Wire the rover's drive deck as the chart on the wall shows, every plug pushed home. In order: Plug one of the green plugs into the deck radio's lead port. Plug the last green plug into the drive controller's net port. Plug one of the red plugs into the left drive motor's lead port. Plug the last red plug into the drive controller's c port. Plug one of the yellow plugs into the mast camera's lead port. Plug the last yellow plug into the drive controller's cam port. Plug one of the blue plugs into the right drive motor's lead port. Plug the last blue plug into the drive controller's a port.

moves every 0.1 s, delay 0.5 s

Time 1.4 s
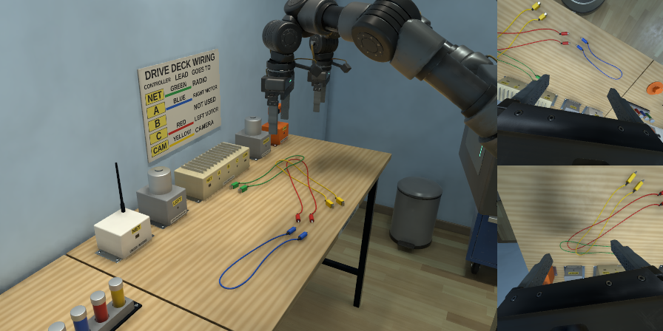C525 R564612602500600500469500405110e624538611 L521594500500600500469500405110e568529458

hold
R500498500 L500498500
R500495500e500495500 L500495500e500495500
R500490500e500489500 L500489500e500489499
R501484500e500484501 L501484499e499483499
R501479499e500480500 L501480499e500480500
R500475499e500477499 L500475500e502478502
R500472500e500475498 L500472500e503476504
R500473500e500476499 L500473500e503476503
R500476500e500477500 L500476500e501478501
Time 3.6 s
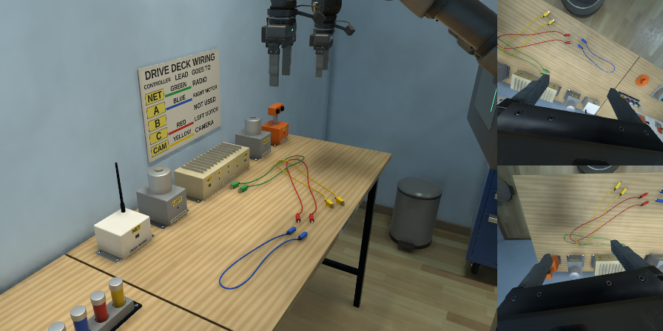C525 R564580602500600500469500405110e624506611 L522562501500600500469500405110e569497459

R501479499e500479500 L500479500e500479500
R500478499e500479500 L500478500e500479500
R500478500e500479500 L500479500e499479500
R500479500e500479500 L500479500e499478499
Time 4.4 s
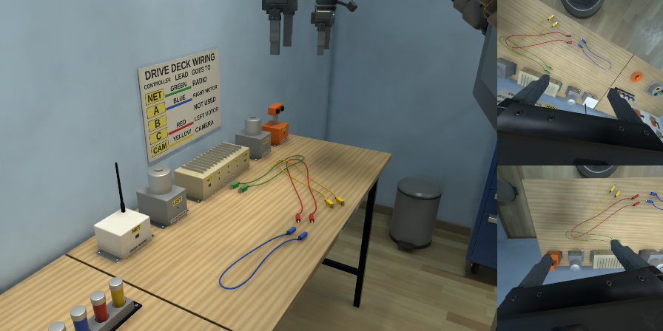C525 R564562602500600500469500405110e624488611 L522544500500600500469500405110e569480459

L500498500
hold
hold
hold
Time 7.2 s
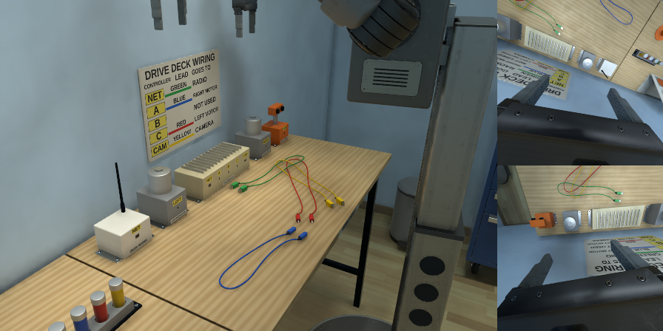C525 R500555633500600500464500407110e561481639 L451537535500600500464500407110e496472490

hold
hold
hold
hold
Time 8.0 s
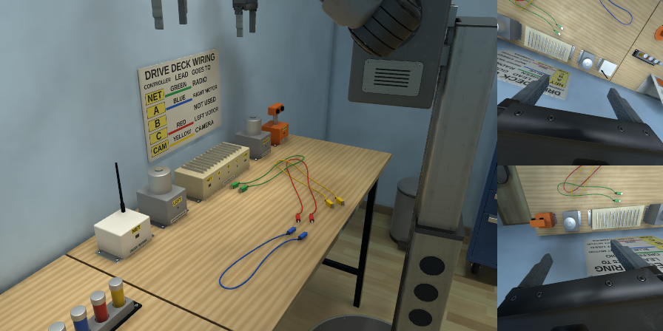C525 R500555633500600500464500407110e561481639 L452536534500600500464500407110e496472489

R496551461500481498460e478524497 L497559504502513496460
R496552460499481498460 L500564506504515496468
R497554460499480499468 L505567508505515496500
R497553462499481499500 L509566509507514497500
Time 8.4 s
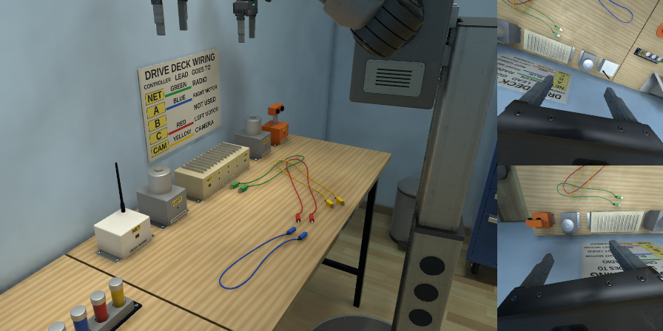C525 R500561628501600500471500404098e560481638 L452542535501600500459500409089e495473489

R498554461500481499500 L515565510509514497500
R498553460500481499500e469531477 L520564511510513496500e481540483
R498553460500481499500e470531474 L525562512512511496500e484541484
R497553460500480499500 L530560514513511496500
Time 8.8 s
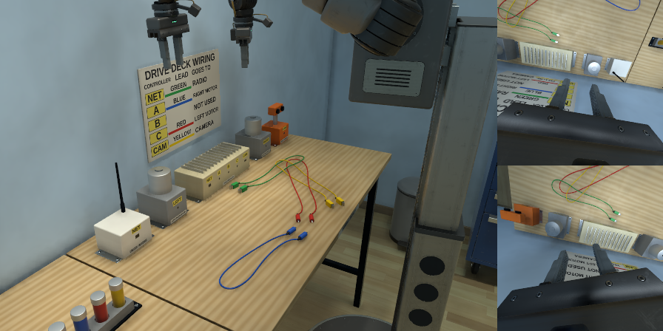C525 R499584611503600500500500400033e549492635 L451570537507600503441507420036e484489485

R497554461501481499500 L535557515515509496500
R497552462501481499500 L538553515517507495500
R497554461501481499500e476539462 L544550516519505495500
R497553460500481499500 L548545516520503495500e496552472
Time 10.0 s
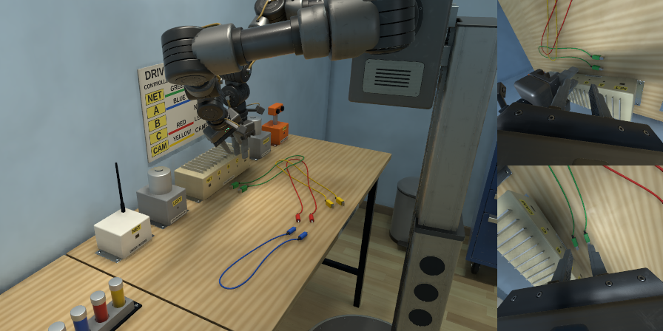C525 R496647567508599507570500428030e521535599 L493631553525578557427554458031e472543461

L476499519
hold
hold
R502498495 L499494487
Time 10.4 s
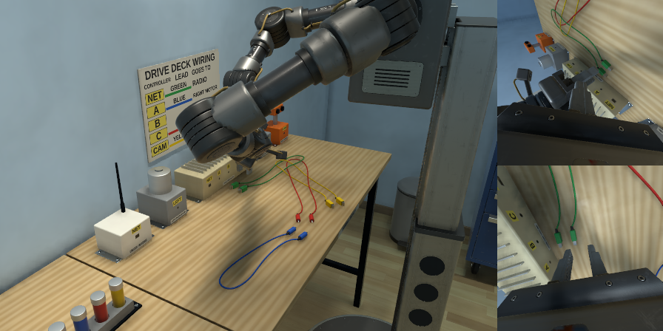C525 R499654560500600503581502441030e523545599 L506637546500559581448569449008e483572436

L495495479
L491497474e500492473
L491501471500499499500e501492471
L497500466499496497500
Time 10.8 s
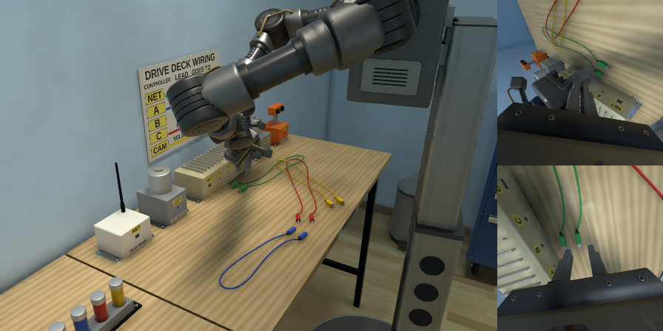C525 R497656561504600502579498439030e522546597 L499638551510566574439563452004e478563444

R500500500 L505497459499492495500
R499505501503501499500e501509494 L513495449499488493500
R498512503505501498500e501518486 L519494445499485491500
R497516504505501497500e502521483 L520494445498484490500
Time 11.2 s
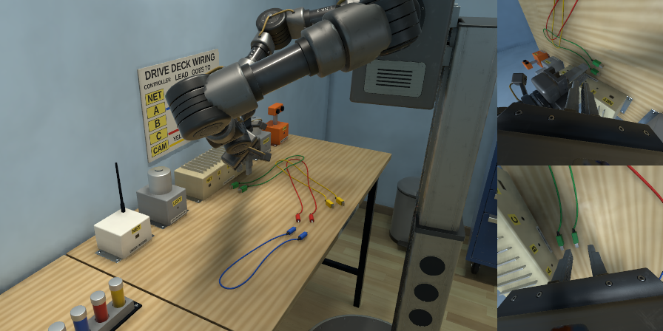C525 R498656560504600504579499438030e522546596 L498637542510565575439563453006e478562437

R497514503504500497500e502517484 L517494451499485491500
R498508503 L513496461499488493500
R500503501501500500500 L510498473499491495500
L506499486
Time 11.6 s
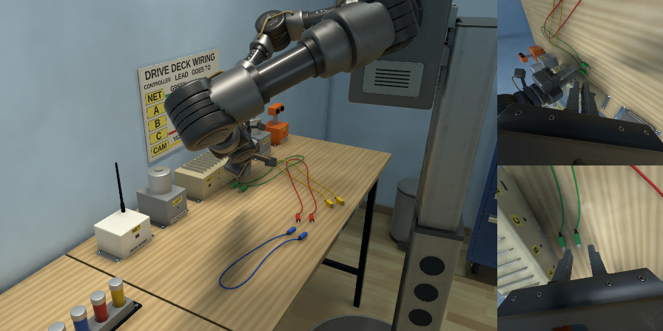C525 R497658561506600507578500437030e522550593 L501635521504566575453568443006e484560415

hold
L500500500500500499500
R499500501
hold
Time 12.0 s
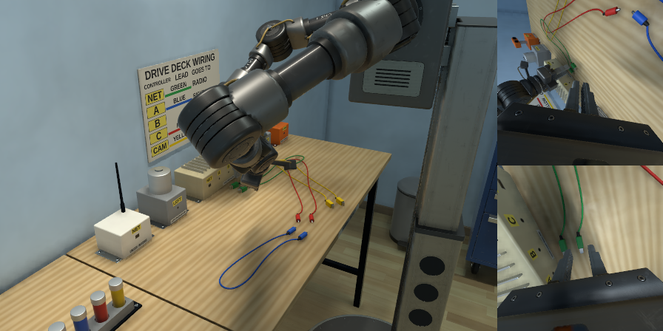C525 R496662562508599511578500437030e523554589 L507634506499567574470571436006e491558401

hold
R499508499500499500500e503510497
R498518498499498500500e506519494
R499523498e507522492
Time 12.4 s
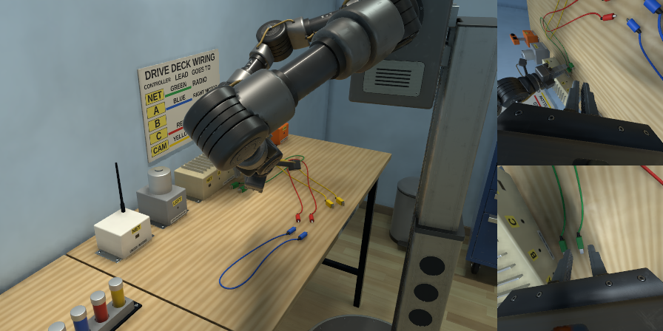C525 R496662562508599511578500437030e523554589 L508633503498567574473571435006e494558397

R499521499e507520492
R500519499500499501500e506518493
R500515499e506515494
R500508500
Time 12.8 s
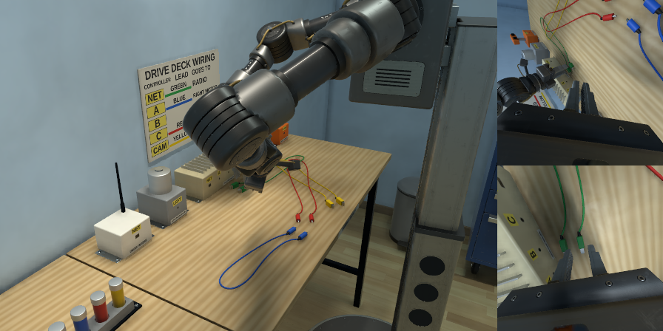C525 R496665562508599510579500438030e524558588 L508633503498567574473571435006e494558397

R500503500
hold
hold
hold
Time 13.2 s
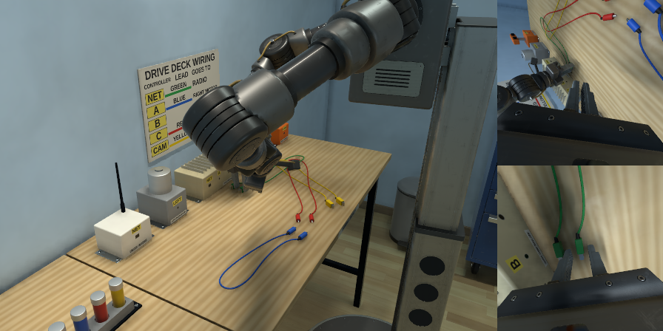C525 R496673562507599510579500439030e526565585 L508633503498567574473571435006e493558397

R500500500500500500470 L500500500500500500530
hold
hold
hold
hold
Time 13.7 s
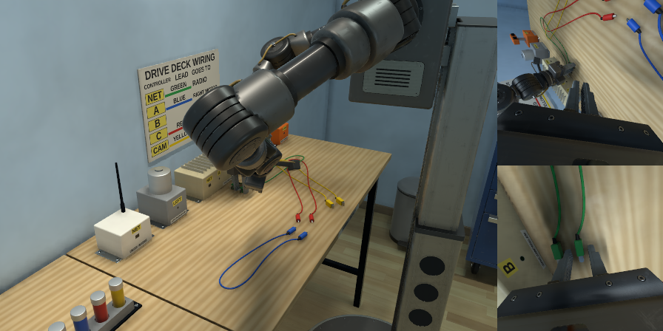C525 R496674562507599510579500439030e527566584 L508633503498567574473571435006e493558397

hold
hold
hold
hold
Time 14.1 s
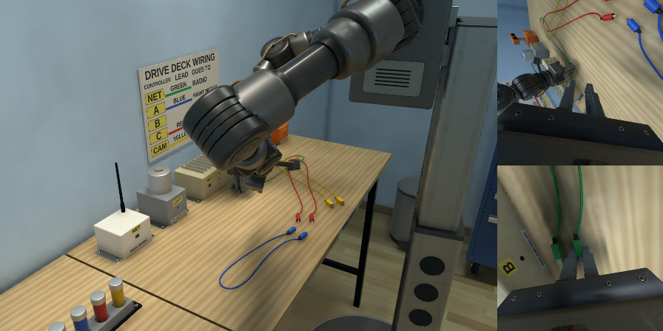C525 R496674562507599510579500439013e527566584 L508634503498567574473571435027e493558397

hold
R500493500
R500481500
R501470495497505498500
R504465485493513495500 L501499501
R508470476489522492500
R509479468486527491500
R509488466484530490500
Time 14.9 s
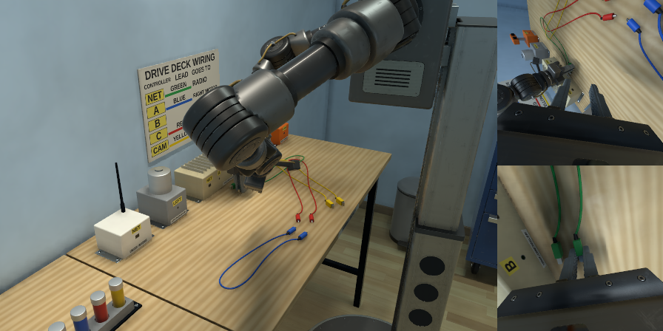C525 R496671562507599510579501439012e526564586 L508634503498567574473571435036e493558397

R508491464483531490500 L500500500
R507491465482531492500e515517523
R507490464481531495500
R505489464480531498500 L500504505
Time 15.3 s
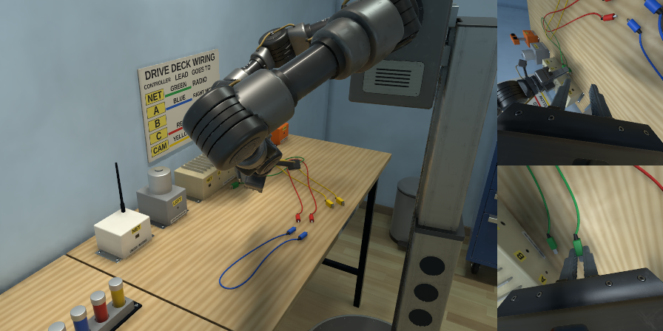C525 R497660555515599497564488424012e525559591 L508633504498567574473571435036e493558397

R504489464480531500500 L501512512
R503489467481530501500 L501519520
R502489470482528502500 L501523524
R501491475484524502500 L500522524e493519529
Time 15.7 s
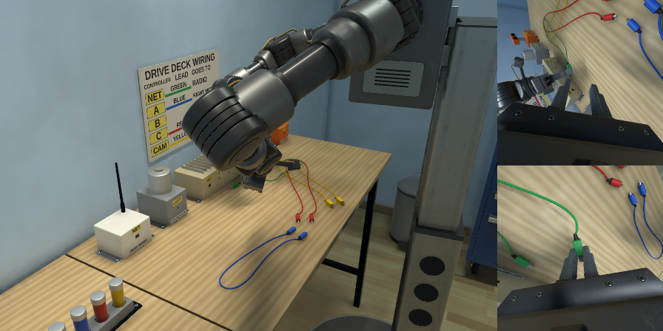C525 R500656540519592467525463411012e529565597 L508633504498567574473571435036e493558397

R501493482488518501500 L500520521
R500496489493511501500 L500517517499500501500
R500498494497505501500 L500514515
L500510511
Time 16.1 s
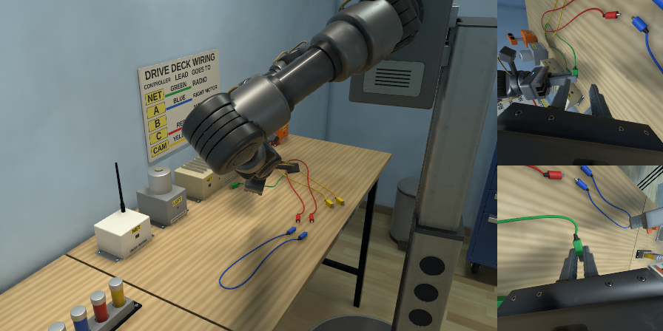C525 R502651526499580440489440420012e542578609 L508639509498567574473571435036e492562402

R500500500
hold
L500500500
hold
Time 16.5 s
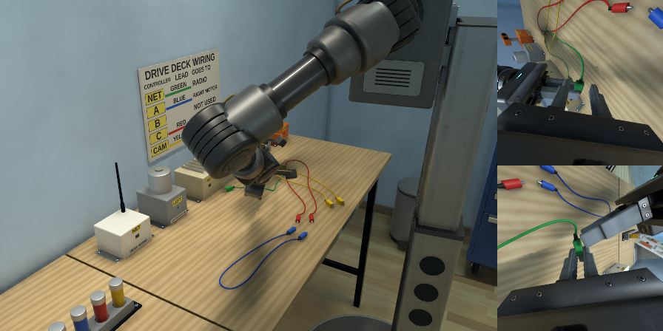C525 R502649520483571431473430434012e554588613 L508647518498568573473570434036e490570414

L500500500500500500464
hold
hold
hold
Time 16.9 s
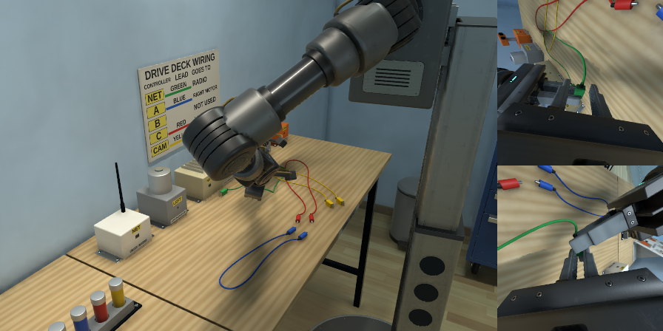C525 R502649520483570431473429435012e554589613 L508649520498568573473570434036e490571415

hold
hold
R500500500500500500518
hold
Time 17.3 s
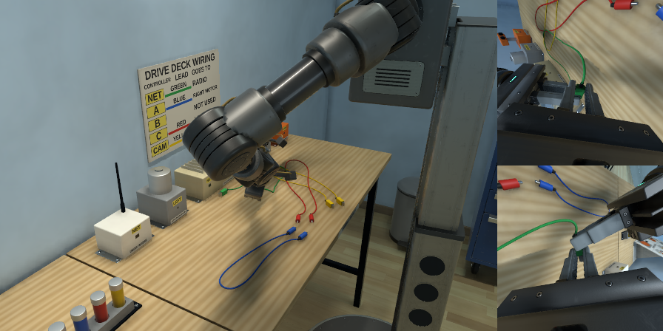C525 R502649520483570431473429434012e554589613 L507649519498568573473570434017e490571415

hold
hold
hold
hold
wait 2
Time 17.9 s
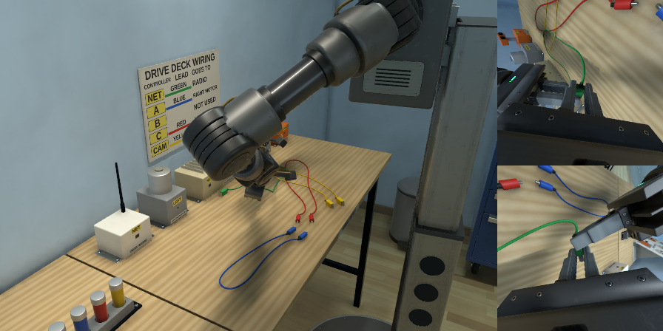C525 R502649520483570431473429434022e554588613 L508649520498568573473570434016e490571415

R502496504
R504487512e501491515
R509481525502499500500 L494501495498500501500
R516480537506497500500 L483503487495501503500
R525486547511494501500 L469505475490502505500
R532495551516492502500 L458507465486503507500e487470494
R536502553519490502500 L449508459483503508500e485466496
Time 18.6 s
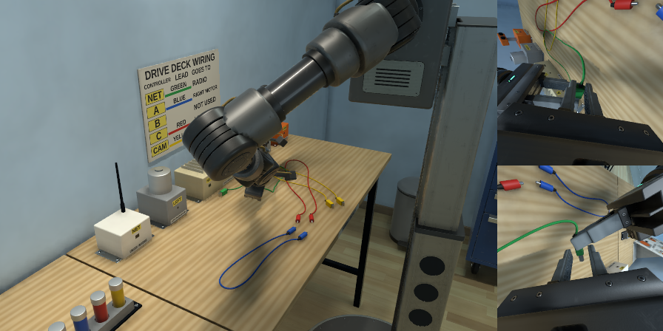C525 R503647521483571431473429434030e555587616 L508649519498568573473570434016e490571415

R537505554520489501500 L446509456482503508500e487468498
R538505555521489501500 L444509455481503509500
R538505556521490501500 L444509454481503509500
R538505556521490502500e509479520 L444508454481504509500e491480505
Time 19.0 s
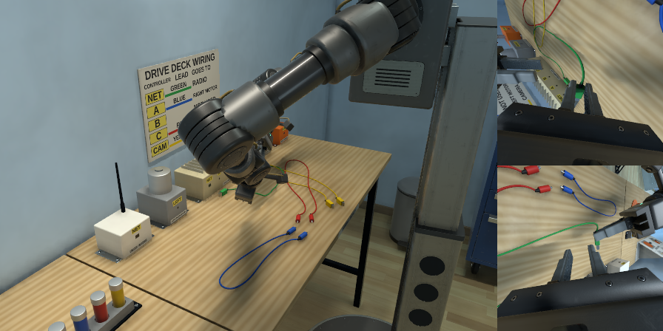C525 R512641539486579440479439424030e558579629 L497651511495576565467560427016e487564413

R538504555521489501500e507479518 L445507454481504509500e490482509
R536503554521489501500e502474516 L445508457481503509500e491486513
R532503550519491501500e498470513 L447509463483503508500e491493515
R526502542516493501500e496474510 L453512475487502507500e492500520
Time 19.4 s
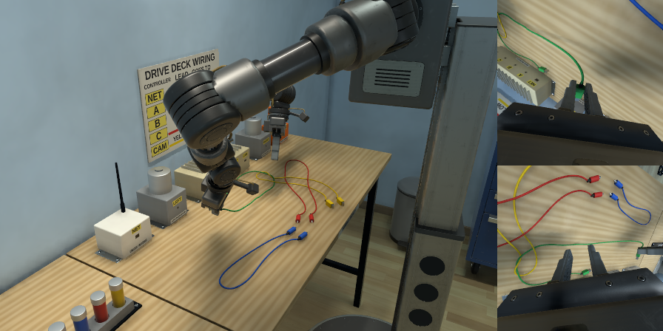C525 R526643561491592463492462408030e563571639 L475654493487589545458536417016e483553412

R521502531512494501500e495480506 L459515490492501505500
R513501519508496500500e494487502 L468517503496501502500
R506501509 L475516510498501501500
L484512509
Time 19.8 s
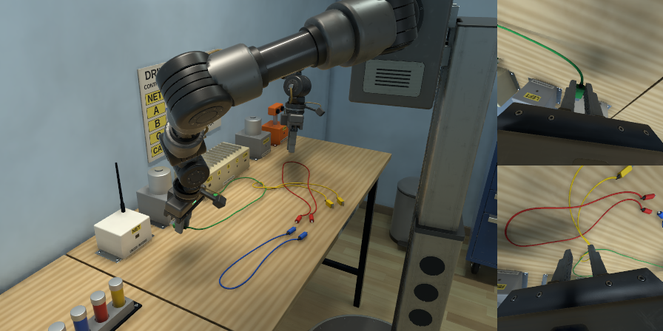C525 R539644580492599485505486401030e565564645 L455657477479595525452512413016e480548414

R500500500 L493506505
hold
hold
hold
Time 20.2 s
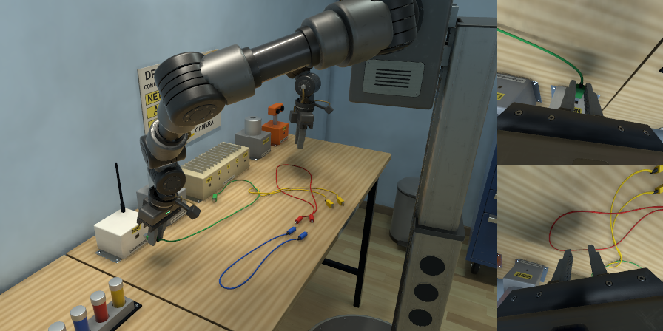C525 R546644591491600499512501401030e563555648 L439664474475596516449501414016e477551426

L500500500
L498500501
L497499502
L496499503
